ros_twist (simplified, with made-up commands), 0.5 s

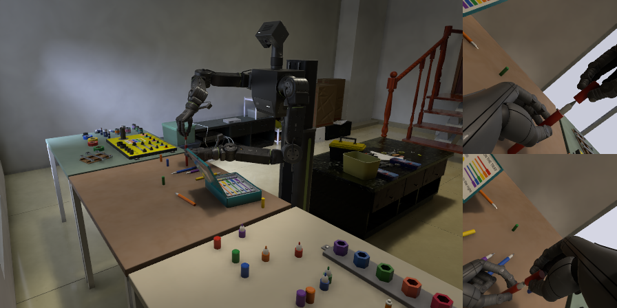R 578 78 158, 4 3 -100, 90 42 4, 5, tips 12 30 104, 20 47 105, 5 46 105, -8 36 49, -18 34 44. L 575 85 77, 69 -73 1, -73 -69 2, 7, tips 13 -29 104, 20 -48 106, 6 -49 105, -9 -36 47, -18 -35 42. Base. Camera 949 1436 517, -39 -87 -31, -91 41 0

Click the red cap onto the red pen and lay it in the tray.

right_twist: {linear: {x: 0.001, y: 0.000, z: -0.036}, angular: {x: 0.00, y: 0.00, z: 0.00}}
right_gripper: {position: 0.000}
right_thumb: {thumb_x: 0.000, thumb_y: 0.000, thumb_z: 0.000}
right_index: {index_x: 0.000, index_y: 0.000, index_z: 0.000}
right_middle: {middle_x: 0.000, middle_y: 0.000, middle_z: 0.000}
right_ring: {ring_x: 0.000, ring_y: 0.000, ring_z: 0.000}
right_little: {little_x: 0.000, little_y: 0.000, little_z: 0.000}
left_twist: {linear: {x: 0.001, y: 0.000, z: -0.001}, angular: {x: 0.00, y: 0.01, z: 0.00}}
left_gripper: {position: 0.000}
left_thumb: {thumb_x: -0.003, thumb_y: -0.001, thumb_z: -0.002}
left_index: {index_x: 0.000, index_y: 0.000, index_z: 0.000}
left_middle: {middle_x: 0.000, middle_y: 0.000, middle_z: 0.000}
left_ring: {ring_x: 0.000, ring_y: 0.000, ring_z: 0.000}
left_little: {little_x: 0.000, little_y: 0.000, little_z: 0.000}
cmd_vel: {linear: {x: 0.000, y: 0.000}, angular: {z: 0.000}}
